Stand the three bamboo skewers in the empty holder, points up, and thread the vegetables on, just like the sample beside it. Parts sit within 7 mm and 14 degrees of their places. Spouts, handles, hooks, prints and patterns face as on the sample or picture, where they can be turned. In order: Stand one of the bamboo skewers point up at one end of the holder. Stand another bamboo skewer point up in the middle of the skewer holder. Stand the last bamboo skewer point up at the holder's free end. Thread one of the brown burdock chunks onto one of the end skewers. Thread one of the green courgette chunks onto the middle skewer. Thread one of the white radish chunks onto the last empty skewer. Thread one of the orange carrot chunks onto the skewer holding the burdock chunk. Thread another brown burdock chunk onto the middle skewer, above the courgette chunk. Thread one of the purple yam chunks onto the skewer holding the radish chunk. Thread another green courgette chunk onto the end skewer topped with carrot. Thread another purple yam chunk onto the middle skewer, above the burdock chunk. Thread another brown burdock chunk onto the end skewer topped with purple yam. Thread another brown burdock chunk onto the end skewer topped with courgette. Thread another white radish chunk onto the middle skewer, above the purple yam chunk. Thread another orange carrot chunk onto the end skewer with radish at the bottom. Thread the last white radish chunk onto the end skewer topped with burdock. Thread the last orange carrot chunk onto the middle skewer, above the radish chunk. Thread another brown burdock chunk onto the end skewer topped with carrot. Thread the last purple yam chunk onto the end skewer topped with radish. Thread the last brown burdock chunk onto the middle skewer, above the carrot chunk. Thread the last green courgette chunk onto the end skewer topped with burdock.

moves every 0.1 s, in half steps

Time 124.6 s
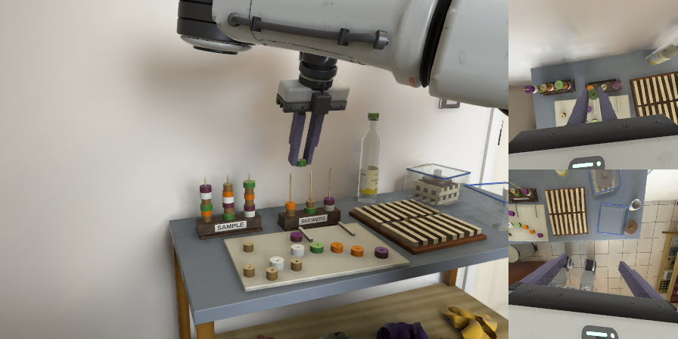C515 R631513414500600500599500514128e700458386 L523546441490594532595500531023e492483355

L474492516
L488500508
hold
L500500500
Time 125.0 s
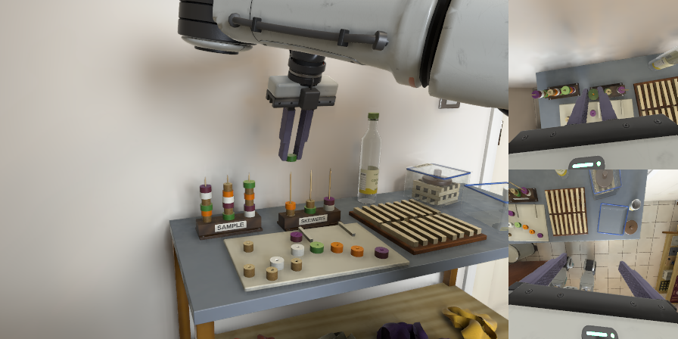C515 R631513414500600500599500514128e700458386 L520545444489594532595500531023e492483356

hold
L500502500
L500512500
L502522500
L502530502
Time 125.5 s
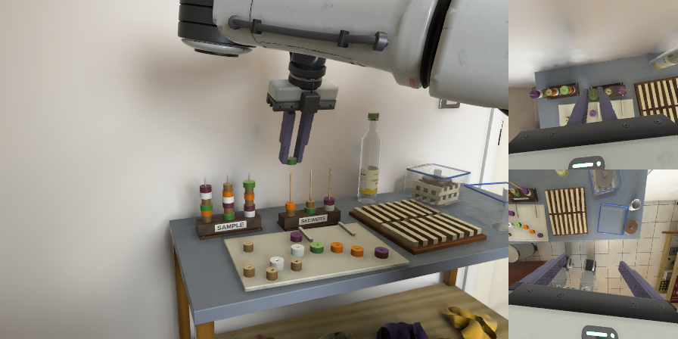C515 R631513414500600500599500514128e700458386 L520548444489594532595500531023e492484356

L500534502
L500542498
L500548498e498512500
L500564494
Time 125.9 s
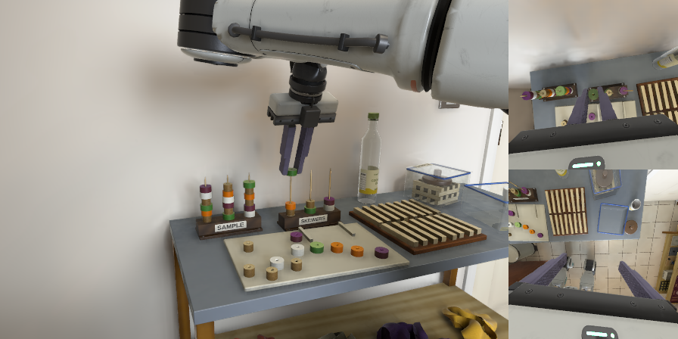C515 R631513413500600500599500514128e700458386 L520554444489594533595500532023e492487356

L500580492
L500578490
L500566490494500498500
L500554490
